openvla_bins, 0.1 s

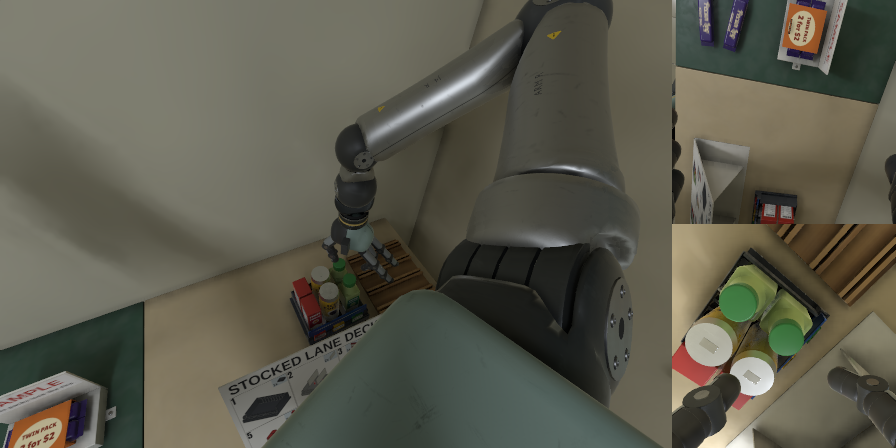R 33 90 680, -1 68 74, 95 24 -21, 55, tips 0 -37 145, 23 103 129, 0 36 147, -23 100 131. L -517 126 265, 0 68 74, -51 -63 58, 126, tips 0 76 145, 23 -74 147, 0 -74 147, -23 -74 147. Base. Head -46 47. Camera 799, 0 -68 -74

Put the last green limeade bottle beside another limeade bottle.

133 124 130 128 128 128 113 128 128 128 128 128 128 128 128 128 128 128 128 128 128 128 128 128 128 255 128 128 128 128 128 128 128 128 128 128 128 128 128 128 128 128 128
